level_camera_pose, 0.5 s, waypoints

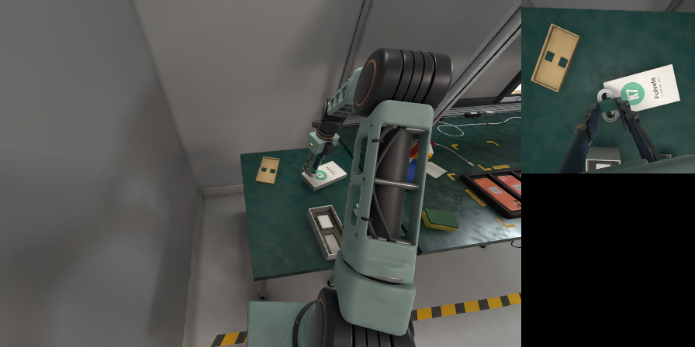R 219 585 605, -6 99 10, 90 0 45, 36. Base. Camera 690, 0 72 70, 100 0 0
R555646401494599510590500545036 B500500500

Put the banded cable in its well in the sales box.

R562646352497599510597501526032
